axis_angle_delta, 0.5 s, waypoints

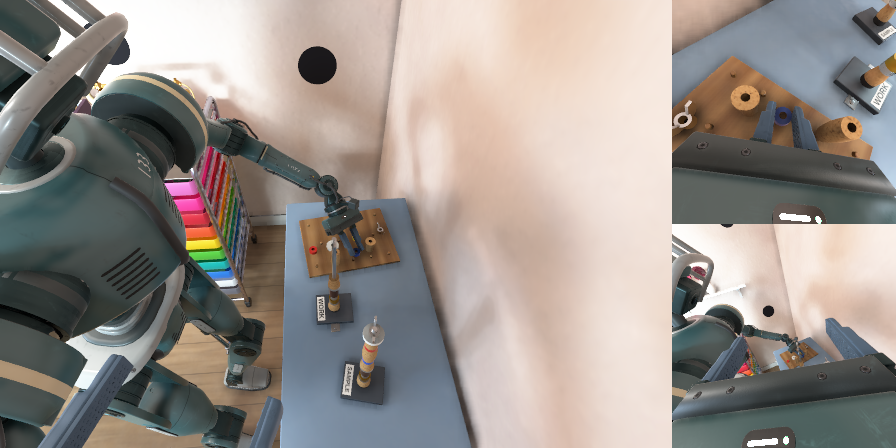R 319 -230 1358, 13 99 -7, 99 -13 0, 110. L 424 334 758, 49 -57 -66, -75 -66 0, 23. Camera 427 -281 1626, -7 63 -77, 99 11 0

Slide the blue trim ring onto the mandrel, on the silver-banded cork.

right position: 0.0 0.0 0.0; rotation: 0.07 -0.27 0.96 0.1
left position: -2.5 -7.0 18.0; rotation: -0.01 -0.02 -1.00 9.6; gripper: 0.0
